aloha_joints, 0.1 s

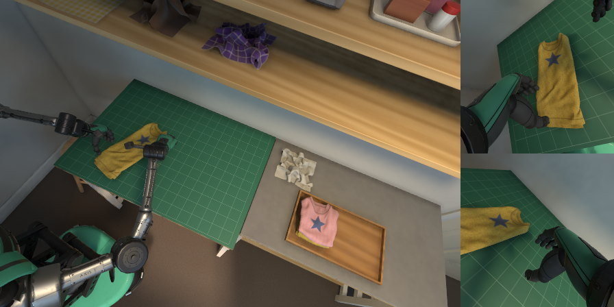R joints 66 34 -44 78 57 -70 5, 659 -176 104, 0 6 -100, 92 40 2, 66, tips 15 6 124, 21 87 125, 4 87 125, -13 88 122, -27 90 109. L joints 101 30 -94 97 70 -81 85, 535 39 109, -23 -13 -97, -94 -24 25, 65, tips 15 -6 124, 21 -87 126, 4 -87 125, -12 -88 122, -28 -89 109. Torso joints 229. Base. Camera 335 -592 1007, 46 16 -87, 51 -85 12
[1.764, 0.524, -1.638, 1.685, 1.226, -1.415, 1.482, 0.68, 0.015, -0.006, 0.124, 0.021, -0.087, 0.126, 0.004, -0.087, 0.125, -0.012, -0.088, 0.122, -0.028, -0.089, 0.109, 1.154, 0.596, -0.761, 1.363, 0.998, -1.213, 0.091, 0.69, 0.015, 0.006, 0.124, 0.021, 0.087, 0.125, 0.004, 0.087, 0.125, -0.013, 0.088, 0.122, -0.027, 0.090, 0.109, 0.229, 0.000, 0.000, 0.000]

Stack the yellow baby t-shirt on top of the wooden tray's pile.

[1.754, 0.577, -1.637, 1.686, 1.198, -1.356, 1.397, 0.69, 0.015, -0.006, 0.124, 0.021, -0.087, 0.126, 0.004, -0.087, 0.125, -0.012, -0.088, 0.122, -0.028, -0.090, 0.109, 1.153, 0.574, -0.768, 1.373, 0.977, -1.217, 0.139, 0.67, 0.015, 0.007, 0.124, 0.021, 0.087, 0.125, 0.004, 0.087, 0.125, -0.013, 0.087, 0.122, -0.027, 0.089, 0.109, 0.229, 0.000, 0.000, 0.000]
